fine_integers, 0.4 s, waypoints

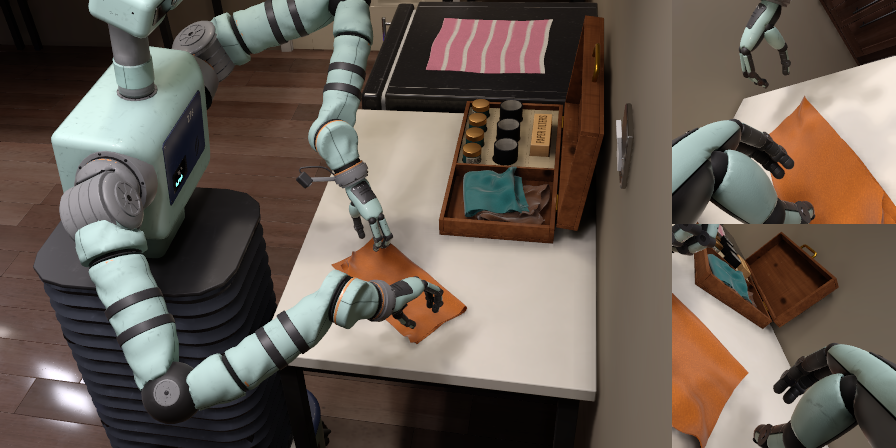R 541 -161 82, 27 21 -94, 65 68 34, 32, tips 12 17 104, 18 62 105, 3 62 105. L 422 12 92, -1 1 -100, -78 63 1, 33, tips 12 -16 104, 18 -62 105, 3 -63 105. Base. Camera 703 -1141 1087, -22 75 -62, 97 21 -10
54109,-16086,8239,11111,27166,4533,3220,1239,1688,10435,1776,6154,10511,308,6181,10517,42228,1204,9192,13579,-28304,-106,3348,1228,-1633,10401,1764,-6211,10489,311,-6271,10530,0,0,0

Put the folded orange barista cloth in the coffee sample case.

53077,-16543,8321,17444,24387,2720,3350,1242,1608,10436,1778,6344,10514,307,6277,10517,48465,-1210,9540,11446,-29222,-42,3392,1242,-1628,10403,1764,-6311,10489,314,-6279,10526,1,-19,-1
